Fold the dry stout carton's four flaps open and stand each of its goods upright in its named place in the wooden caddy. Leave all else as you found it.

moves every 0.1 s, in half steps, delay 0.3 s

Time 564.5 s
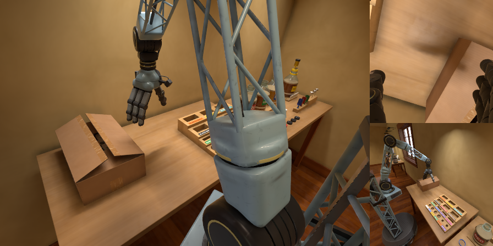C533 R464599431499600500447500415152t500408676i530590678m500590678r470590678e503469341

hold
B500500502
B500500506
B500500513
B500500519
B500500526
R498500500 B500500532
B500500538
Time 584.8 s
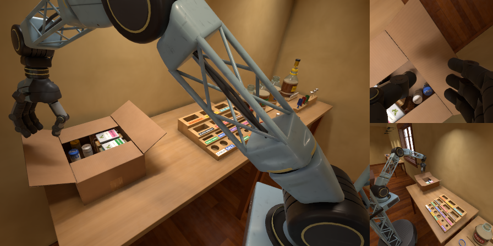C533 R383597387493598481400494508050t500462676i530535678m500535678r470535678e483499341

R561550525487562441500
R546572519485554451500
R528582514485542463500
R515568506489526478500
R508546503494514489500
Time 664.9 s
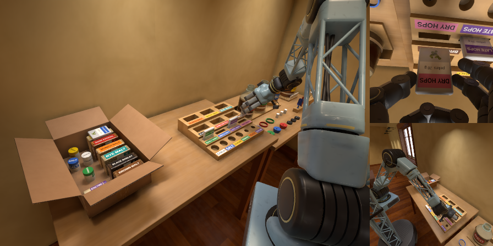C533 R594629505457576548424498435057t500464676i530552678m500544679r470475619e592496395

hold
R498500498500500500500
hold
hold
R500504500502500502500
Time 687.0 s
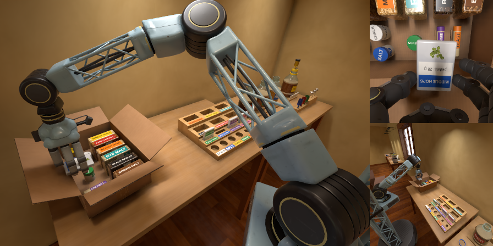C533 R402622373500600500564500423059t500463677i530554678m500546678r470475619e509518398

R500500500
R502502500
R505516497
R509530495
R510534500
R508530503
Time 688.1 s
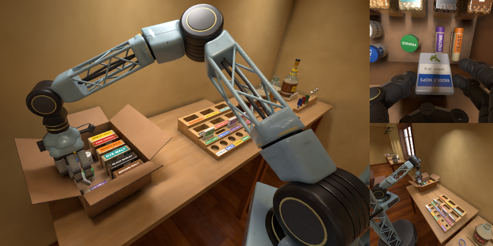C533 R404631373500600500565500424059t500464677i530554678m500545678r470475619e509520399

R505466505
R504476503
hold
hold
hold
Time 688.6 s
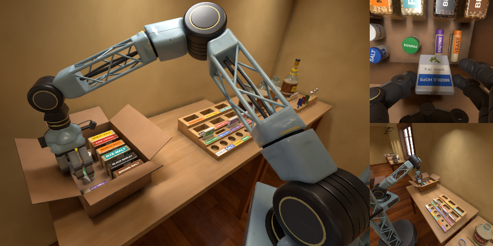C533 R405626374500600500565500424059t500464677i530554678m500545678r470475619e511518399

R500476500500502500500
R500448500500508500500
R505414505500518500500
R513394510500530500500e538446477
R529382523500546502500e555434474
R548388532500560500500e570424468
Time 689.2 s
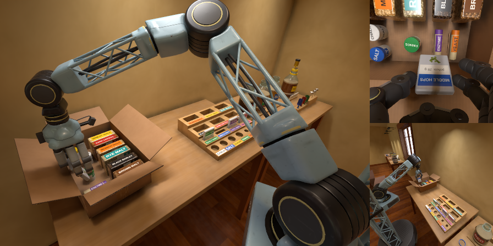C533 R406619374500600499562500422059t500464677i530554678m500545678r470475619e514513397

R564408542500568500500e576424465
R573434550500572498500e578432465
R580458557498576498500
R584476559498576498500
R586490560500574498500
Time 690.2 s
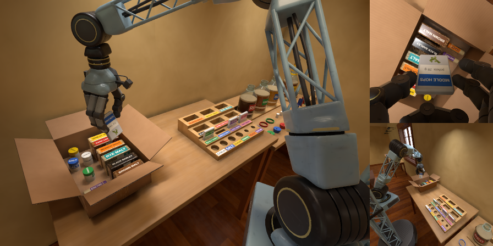C533 R437587396499600500455500411059t500464677i530554678m500545678r470475619e547483380

R590502560500574498500
R590502560500574498500
R588502562500574500500
R588502560500574500500e526486478
R590502560500574498500
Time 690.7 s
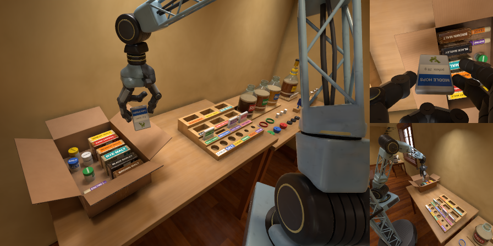C533 R461588413500600500408500460059t500464677i530554678m500545678r470475619e559474369

R590504562500574498500
R588504560500572498500
R588502560500572498500
R590502560502574498500
R588502560502574498500e514500500
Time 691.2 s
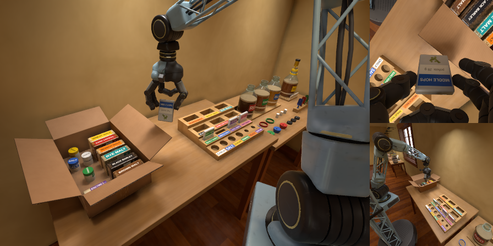C533 R487589431500600500406500535059t500464677i530554678m500545678r470475619e565470361

R588502560502574498500e515504506
R588504562501574496500e510506512
R586504560502572488500e501510522
R582504559501570480500
R580510559500570476500
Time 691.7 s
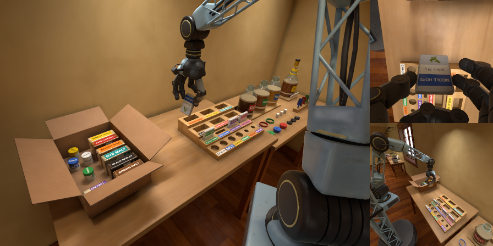C533 R509590445500600500444500583059t500464677i530554678m500545678r470475619e569470361

R578516558498570475500
R578528556498570475500
R575542554498570475500
R567562551496568475500e487556583
R558580543495562477500e489566587
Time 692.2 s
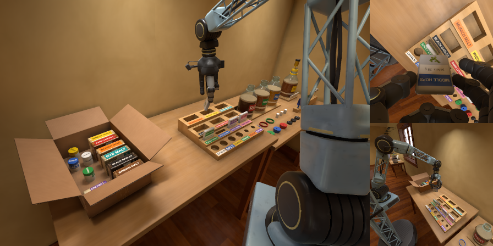C533 R531592461514599495508504600059t500464677i530554678m500545678r470475619e567475371

R546592533497552481500e486566581
R531596523496542483500e485564571
R516594513496532487500
R509592507497522491500
R504574503499514496500
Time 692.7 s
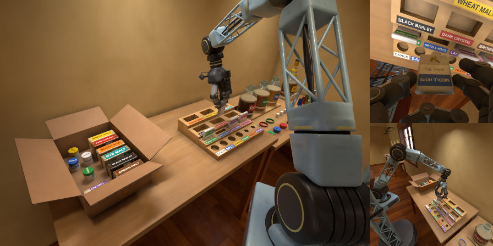C533 R550612474526594477566500575059t500464677i530554678m500545678r470475619e563494396

R500552500500510498500
R500526500
hold
hold
hold
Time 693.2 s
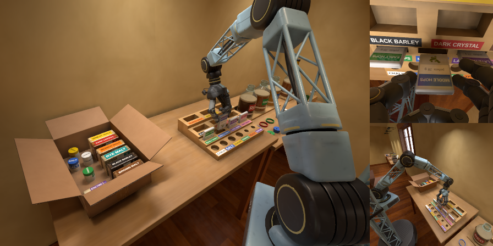C533 R552631475527591469578498562059t500464677i530554678m500545678r470475619e560504405

R500500500
R498502500498500500500
R498506498496502497500
R498512498
R498514498
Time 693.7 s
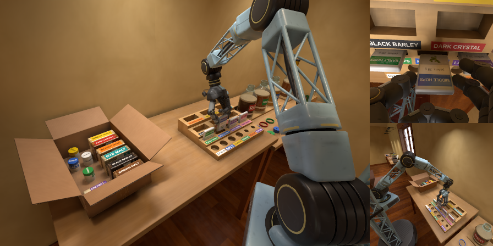C533 R551632475527592470578498562059t500464677i530554678m500545678r470475619e560503405

R498516498
R500520500
R500522500
R500522500e502512510
R500520500e504512511
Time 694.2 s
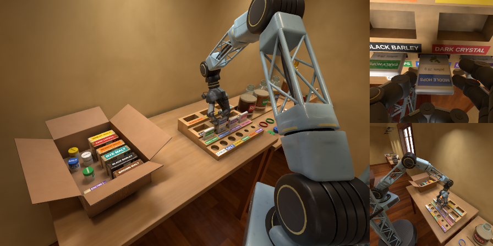C533 R551635475527591468579498562059t500464677i530554678m500545678r470475619e559506407

R500520500e501510508
R500516500e499508506
R498508498e499504504
R498504498500500500500
R500504500
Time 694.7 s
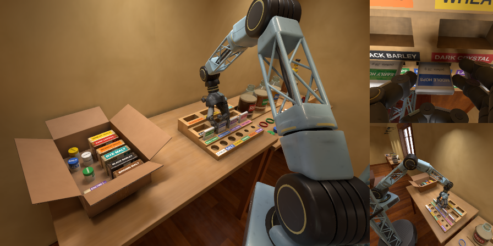C533 R551641475527591468579498562059t500464677i530554678m500545678r470475619e559509409

hold
hold
hold
Rt500491500i500503500m500508500
Ri500505500
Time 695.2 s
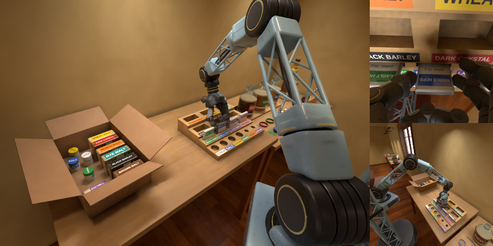C533 R551641475528591469579497561059t500464677i530554678m500545678r470475619e559509409

Rt500490500i500506500m500508500
Ri500507500m500508500
Rt500498500m500504500
Rt500501500
Rt500502500i500503501m500499500
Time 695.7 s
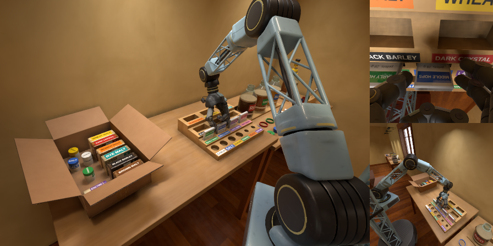C533 R551641475528591469579497562075t500455677i530556677m500553678r470475619e559509409

Rt500502500i500501501
Ri500499501
hold
hold
hold
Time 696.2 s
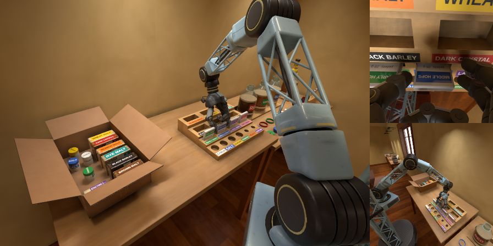C533 R551641475528591469579497562077t500455677i530558678m500556678r470475619e559509409

R500482498
R500462498
R500452500
R500458500t500501499m500501500
R500474502
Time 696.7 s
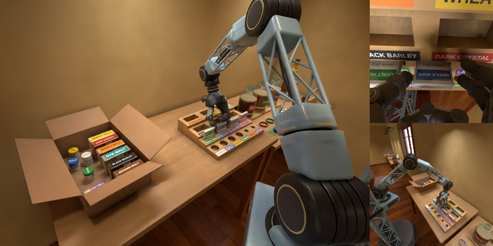C533 R551639475528591469579497562077t500456677i530557678m500556678r470475619e559508409

hold
Rt500501500
hold
hold
hold
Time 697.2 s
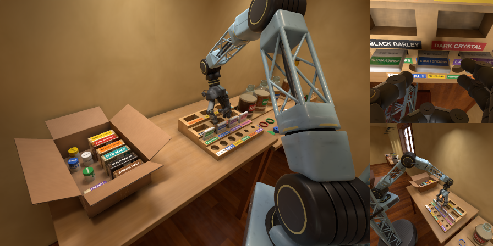C533 R551632475527591468579498562076t500457676i530557678m500556678r470475619e559504406

hold
R498478498500498500500t500504500i500497500m500497500r500538551
R495454495500496500500t500505500i500494500m500493500r500556559e505476481
R478428487502488502500t500505500i500491500m500490500e503460464
R459416476501480504500t500505500i500489500m500489500e497450451
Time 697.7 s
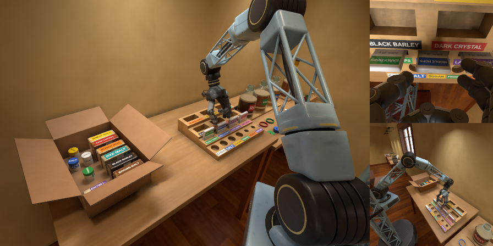C533 R551631475528591468579498562075t500457676i530557678m500556678r470475622e559504406

R429418461501472508500t500505500i500488500m500489500
R405434447498466510500t500505500i500488500m500489500
R392454439498464510500i500489500m500488500
R386472436498464510500t500501500i500499500m500499500
R385482434498462510500t500505499i500500499m500500499r500498499e475474462
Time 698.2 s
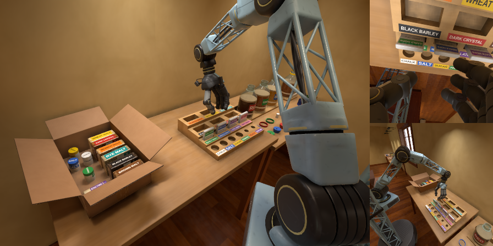C533 R540612469528592474567500575054t500464676i530543678m500542678r470530678e558493395

R385490434498462510500t500501500i500498500m500498500r500501500e477478468
R385492434500464512500i500495500m500495500r500501500e474482470
R385492434498464512500i500495500e474486472
R385492434498464512500i500499500m500499500e473490478
R385492434498464512500t500499500i500497500m500498500e471492479
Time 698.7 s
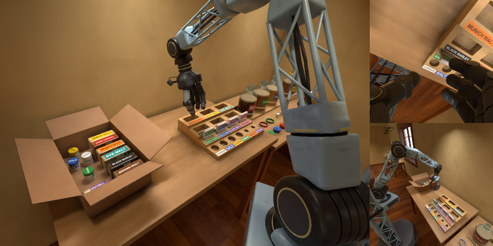C533 R506606450527595485534505594043t500468676i530535678m500534678r470530678e549483381

R385492434500462512500e470496481
R385492434500462512500e470498485
R385492434498464512500e467502489
R384492436498464512500e465504493
R384492436500462512500e464508495
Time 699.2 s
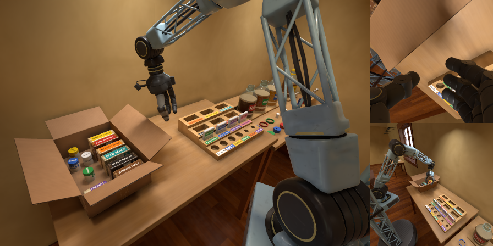C533 R478604434523597493502507600040t500467676i530531678m500531678r470531678e543482377

R387492434500462510500e462510496
R385494434498464510500
R384496436498464512500
R386504436500462512500
R389516435500462512500e450528509
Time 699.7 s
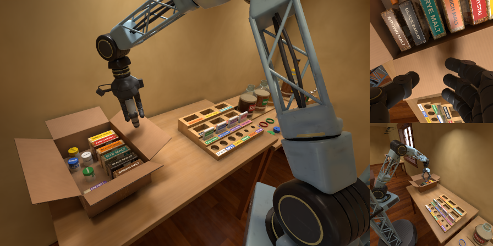C533 R444602414514599499464506593040t500467676i530531678m500531678r470531678e530484375

R394540439498462512500
R405566447498464512500
R425592458498468510500
R448610468497474508500e450558533
R472616484497482506500e462556535
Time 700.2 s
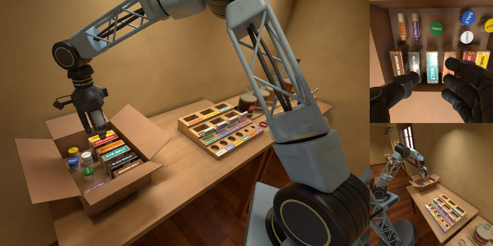C533 R415610398505600501434502575040t500467676i530531678m500531678r470531678e515493377

R489606494499488506500e471548530
R498580498499494504500
R502552500
R504526503500498502500
hold
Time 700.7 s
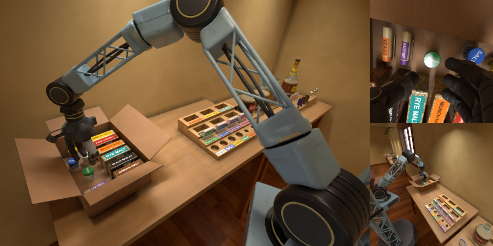C533 R407636393501600500423501563040t500467676i530531678m500531678r470531678e504507384

hold
hold
R498514500
R496526501
R496536501
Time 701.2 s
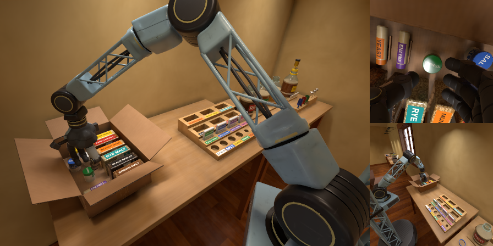C533 R407639394500600500422500563040t500467676i530531678m500531678r470531678e504508385

R500538500
R502532500
R500526500
R500514500
hold
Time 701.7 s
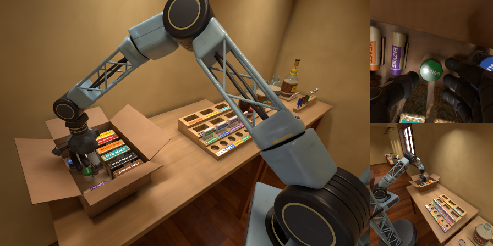C533 R407647394500600500422500563040t500467676i530531678m500531678r470531678e501512386

hold
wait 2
Rt500504500i500496500m500496500r500497500
Rt500505500i500495500m500495500r500495500
Rt500505500i500495500m500495500
Rt500505500i500495500m500495500r500495500
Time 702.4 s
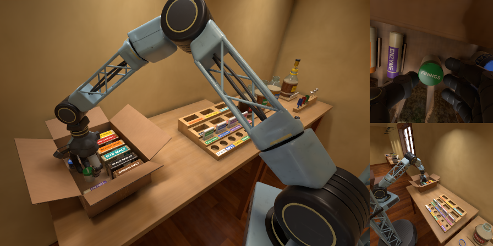C533 R406650394500600500422500563040t500467676i530531678m500531678r470531678e500513386

Rt500505500i500495500m500495500r500495500
Rt500501500i500499500m500499500r500501500
Rt500503499i500499499m500499499r500501500
R500502500t500506498i500498499m500497499r500499500
Rt500508497i500496498r500497499
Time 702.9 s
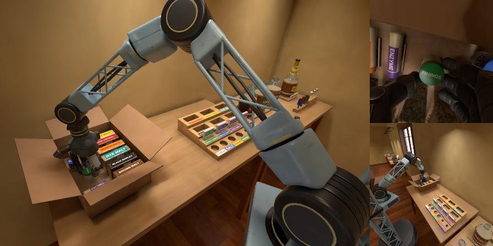C533 R406650394500600500422500563029t500473676i530525678m500525678r470524678e500513386

Ri500496499m500496499
Rt500507498i500495499m500494498r500498499
hold
hold
Rm500495499
hold
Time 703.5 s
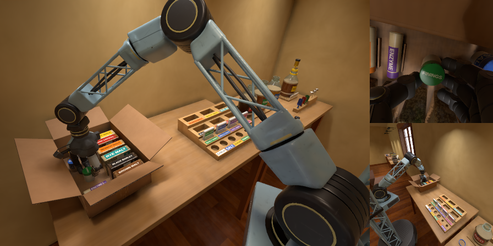C533 R406650394500600500422500563027t500474675i530524678m500525678r470522677e500513386

hold
R500478500
R500452500500502500500e519478495
R500418500500506500500e528464488
R500394502500508500500e533452481
R500374500500508500500e536446473
R504366503500510500500e539444470
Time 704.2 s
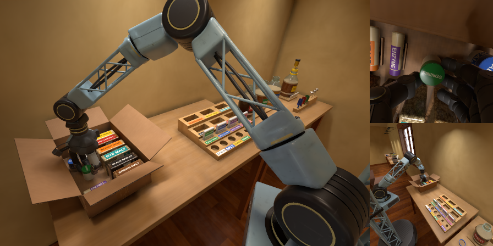C533 R406645394500600500422500563028t500474675i530525678m500525678r470522677e501511386

R513366508500514498500e543444468
R528370514498518498500e551442469
R555386525498524500500e565440469
R581404537500530500500e578438467
R604436546500534498500
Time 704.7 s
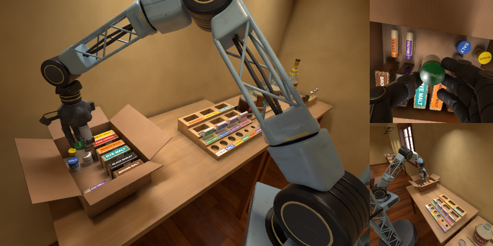C533 R408613394500600501429499570027t500474675i530525678m500525678r470522677e512496379

R618466550498536498500
R623494553498538498500
R625508555500538500500
R625514555500536500500e566470478
R625514553498536498500e562476481
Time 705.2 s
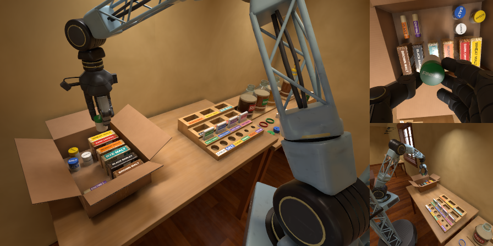C533 R433592405500600500453500588027t500474675i530525678m500525678r470522677e536478368

R627516554498536498500e554480478
R623516553500536498500e548482477
R624516551500536498500
R625516553500534498500
R623516553500534500500
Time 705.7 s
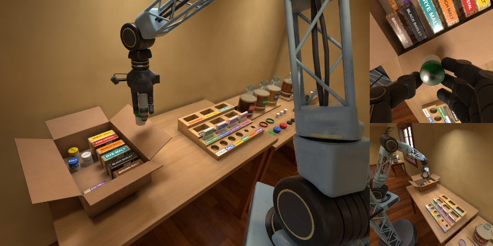C533 R467596420500600500485500599027t500474675i530525678m500525678r470522677e552472362

R623516553500536500500
R623516553500536498500
R623516553500536498500e534498503
R624516551500536498500e537502508
R626516551500536498500
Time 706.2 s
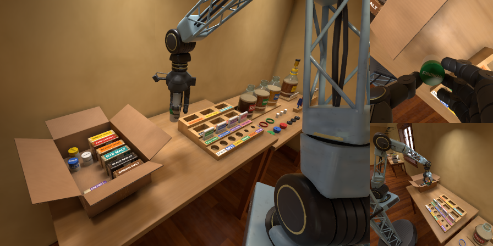C533 R496600433499600500515501599027t500475675i530525678m500525678r470522677e560469358

R623518553500536498500
R621516555502534498500
R623516553502534498500
R624516551500536498500
R620522551500536500500e537518534
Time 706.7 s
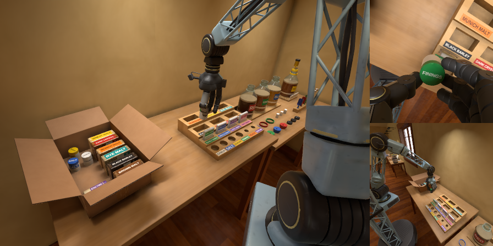C533 R530604447500600499547501588027t500475675i530525678m500525678r470522677e569470361

R614530550500534500500e541522539
R607544544500532498500e536526544
R593558540502528498500
R574574531502526498500
R559582523502522498500
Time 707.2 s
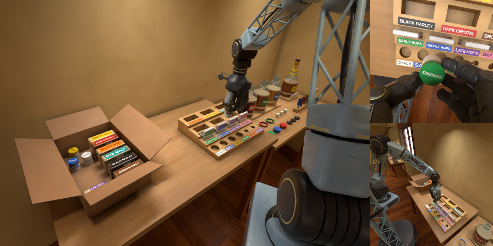C533 R562610461499600499573501569027t500475675i530525678m500525678r470522677e578474369

R538588516502516498500
R523588510500512498500
R509572505500508498500e508534542
R500550502502504500500
R498524498
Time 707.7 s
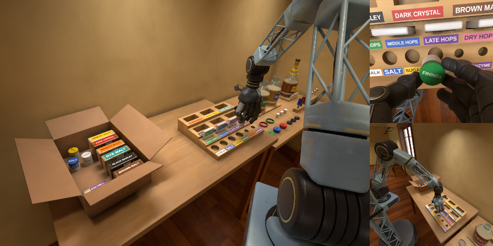C533 R582632470500600499587501550027t500475675i530525678m500525678r470522677e585486386

hold
hold
hold
R500500500t500505499m500494498
hold
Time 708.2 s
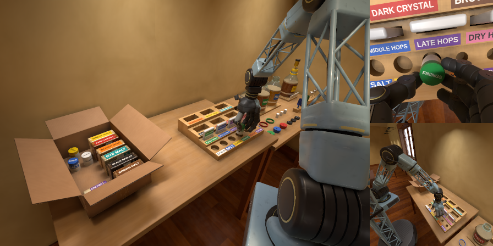C533 R582641470500600500588500547027t500475675i530525678m500525678r470522677e586490390

R498502500502500498500
R498506502504500499500
R498510502506500499500
R500512498
R503512496
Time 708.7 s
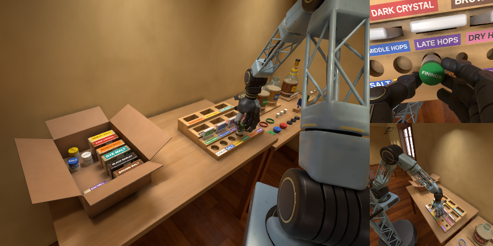C533 R582642471500600501588499547028t500474676i530524678m500525678r470522677e586490390

R503514494
R503516496
R500518498
R500518500
R500518502
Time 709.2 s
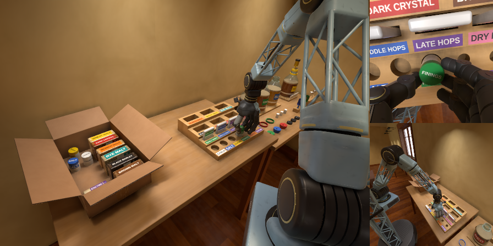C533 R583645470500600503588498547028t500474676i530524678m500525678r470522677e585490391

R498512502
hold
R500500500
hold
R500500500
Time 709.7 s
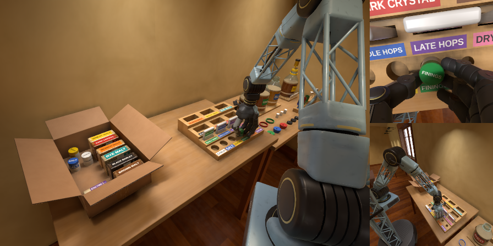C533 R582650470500600503588498547028t500474676i530524678m500525678r470522677e585493393

Rt500503499i500497499m500497499
Rt500499500i500499500m500499500
Ri500501500m500501500r500501500
hold
Rt500499500i500502500m500502500r500502500
Rr500502500
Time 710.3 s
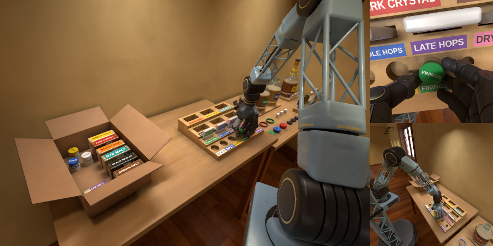C533 R582650470500600503588498547029t500473676i530524678m500525678r470522677e585493393

Rt500495500i500505500m500505500r500505500
Rm500504500r500506501
Rr500505501
hold
hold
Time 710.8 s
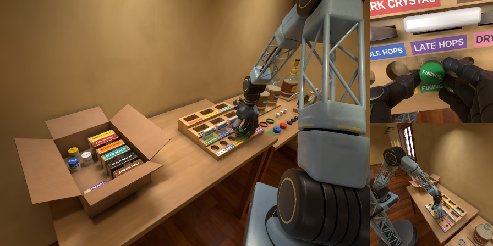C533 R582650470500600503588498547038t500469676i530529678m500530678r470527677e585493393

Rr500501501
Rr500501500
Rr500501500
hold
R500488500500498500500
R500466500500496500500
R496434497500488500500
R490404497498480500500e504456446
R477384492498466500500e504450436
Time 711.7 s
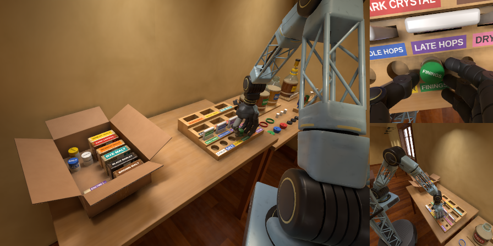C533 R582647470500600503587498548040t500467676i530531678m500531678r470530678e585491392

R455378487498452500500e496450431
R430390479498438500500
R405410471498424500500
R388434465496416499500
R375458459496412499500
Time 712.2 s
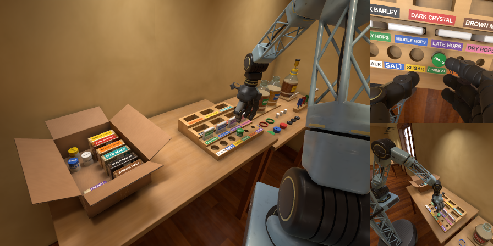C533 R575621468500600503569498572040t500467676i530531678m500531678r470530678e585481378

R369478458496412499500e483492489
R367488460496412501500e488500502
R367492460496412501500e483504507
R365494457498412502500e480506513
R367494456500412502500e479508517
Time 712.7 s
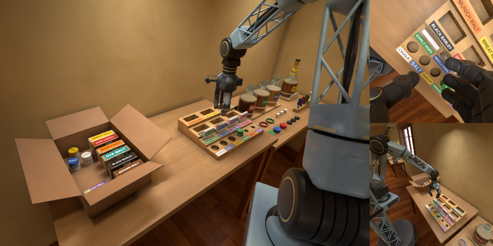C533 R544607458501600501498499600040t500467676i530531678m500531678r470530678e579474368

R369494456500412502500e478510523
R367494458498414502500e475516531
R365494457498414502500e472522538
R367494458500412500500e471526542
R369494458500412502500
